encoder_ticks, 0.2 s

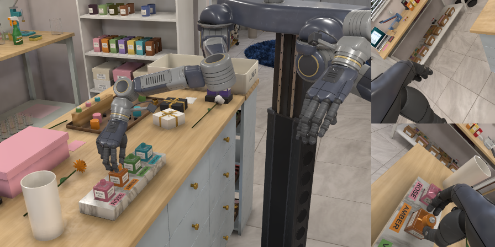R joints -44 83 104 92 -43 -71 -89, 555 -156 104, 2 0 -100, 89 46 2, 28, tips 14 25 124, 24 68 126, 6 68 125, -10 40 66, -21 39 59. L joints 92 79 -42 113 87 -102 13, 356 401 350, 0 0 -100, -100 0 0, 96, tips 15 12 123, 21 -106 124, 4 -106 125, -13 -107 122, -28 -104 102. Torso joints 689. Base. Camera 1103 858 737, -58 -71 -40, -77 64 -3
1548,2998,3236,3096,1558,1241,1033,28,14,25,124,24,68,126,6,68,125,-10,40,66,-21,39,59,3097,2949,1566,3330,3039,884,2200,96,15,12,123,21,-106,124,4,-106,125,-13,-107,122,-28,-104,102,689,0,0,2048

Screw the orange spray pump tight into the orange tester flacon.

1657,2971,3189,2975,1532,1045,841,28,15,25,124,24,68,126,6,68,125,-10,40,65,-21,39,60,3098,2948,1566,3329,3039,884,2199,96,15,12,123,21,-106,124,4,-106,125,-13,-107,122,-28,-104,102,688,0,0,2048
